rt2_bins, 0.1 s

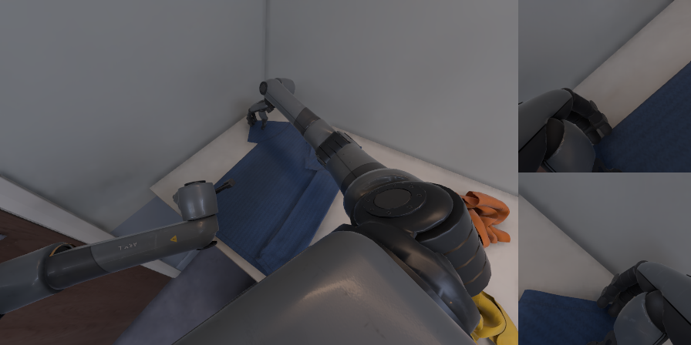R 718 -397 830, 0 1 -100, 89 45 0, 42, tips 17 17 123, 26 76 125, 6 76 125, -15 76 121. L 445 -12 831, 0 0 -100, -95 -31 0, 42, tips 17 -18 123, 26 -76 124, 6 -76 125, -15 -76 121. Base. Head -31 52. Camera 115 -39 1350, 53 -32 -78, -52 -85 0

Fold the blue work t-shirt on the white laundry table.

0 128 128 126 128 128 128 144 128 128 128 128 128 128 128 128 128 128 128 128 128 128 126 128 128 128 144 128 128 128 128 128 128 128 128 128 128 128 128 128 128 128 128 128
